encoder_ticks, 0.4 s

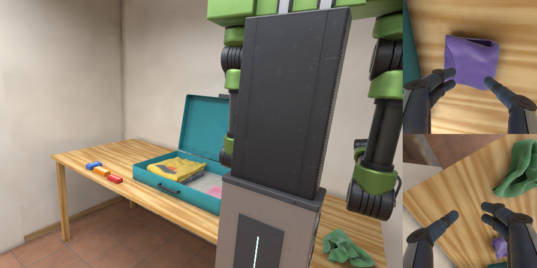R joints -3 -11 119 -16 -66 -156, 471 -228 202, 9 0 -100, -94 34 -8, 38, tips 0 -28 146, 12 27 146, -12 27 146. L joints -8 -3 98 34 -91 97, 437 125 105, 1 10 -99, -4 -99 -10, 47, tips 0 33 146, 12 -32 147, -12 -32 147. Torso joints 760. Base. Camera -706 -159 636, 80 55 -23, 57 -82 6
2015,1925,3406,1870,1292,273,38,0,-28,146,12,27,146,-12,27,146,1959,2011,3162,2433,1015,3150,47,0,33,146,12,-32,147,-12,-32,147,760,0,0,2048

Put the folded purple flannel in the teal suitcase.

2014,1925,3406,1869,1292,274,38,0,-27,146,12,27,146,-12,27,146,1883,2028,3059,2417,1133,3176,48,0,33,146,12,-32,147,-12,-31,147,760,0,0,2048
